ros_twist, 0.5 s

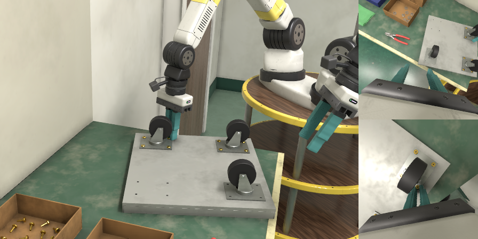R 607 -43 45, 5 1 -100, 31 -95 1, 11. L 516 435 229, 36 -20 -91, -48 -88 0, 56. Camera 1245 1061 655, -47 -79 -40, -87 49 6

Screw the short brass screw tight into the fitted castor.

right_twist: {linear: {x: 0.007, y: -0.008, z: 0.023}, angular: {x: -0.01, y: 0.01, z: 1.16}}
right_gripper: {position: 0.000}
left_twist: {linear: {x: 0.000, y: 0.001, z: 0.000}, angular: {x: 0.00, y: 0.00, z: 0.00}}
left_gripper: {position: 0.056}
